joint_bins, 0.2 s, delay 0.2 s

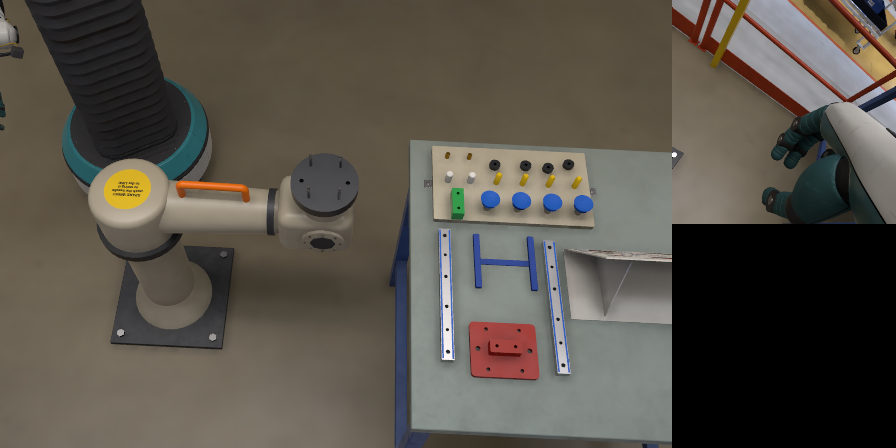R joints 3 14 120 -5 -91 32, 419 -334 970, 0 0 -100, 86 -50 0, 26, tips 15 26 125, 24 67 125, 6 67 125, -10 40 67, -21 39 60. Torso joints 440. Base. Camera 1807 -97 2524, -41 23 -88, 45 89 2

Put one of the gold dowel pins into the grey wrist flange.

128 128 128 128 128 128 69 128 128 128 128 128 128 128 128 128 128 128 128 128 128 128 128 140 153 128
